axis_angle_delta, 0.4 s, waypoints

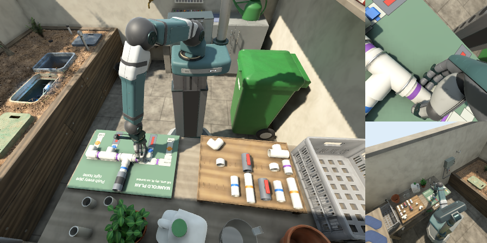R 481 -288 926, 59 -8 -80, -79 12 -60, 37, tips 13 18 124, 24 70 125, 6 71 126. Base. Camera 877 -55 1732, -61 0 -79, 2 100 -2

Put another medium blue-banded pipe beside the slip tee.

position: -1.0 0.6 2.3; gripper: 4.1; thumb: 0.2 0.1 0.0; index: 0.0 0.4 0.0; middle: 0.0 0.4 -0.1
base: 0.0 0.0 0.0
